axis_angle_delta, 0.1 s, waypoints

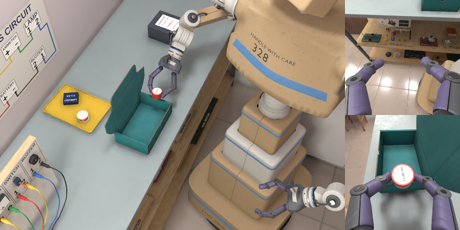R 273 -368 102, 80 17 -57, 20 -98 0, 35, tips 0 -26 146, 0 26 146. L 378 197 126, 38 -74 -56, -89 -46 0, 70, tips 0 43 146, 0 -43 146. Base. Camera 976 369 1383, -42 -39 -82, -68 73 0

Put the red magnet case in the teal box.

right position: 9.7 2.1 0.0; rotation: -0.02 0.20 -0.98 13.2; gripper: 2.1; thumb: 0.0 1.2 -0.4; index: 0.0 -2.0 -0.6
left position: 0.0 0.0 0.0; rotation: -0.09 1.00 0.03 0.4; gripper: 7.0; thumb: 0.0 0.1 0.0; index: 0.0 0.0 0.0
base: 0.0 0.0 0.1
